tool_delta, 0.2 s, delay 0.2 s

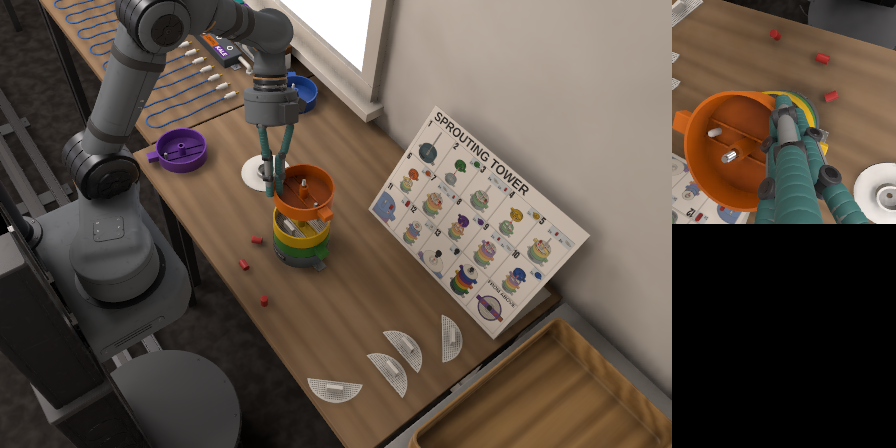R -60 894 747, 5 84 -53, -99 -2 -12, 8. Base. Camera 1092, 6 80 60, 100 -8 0

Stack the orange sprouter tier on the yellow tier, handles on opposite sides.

R470499547501499500493 B500500500
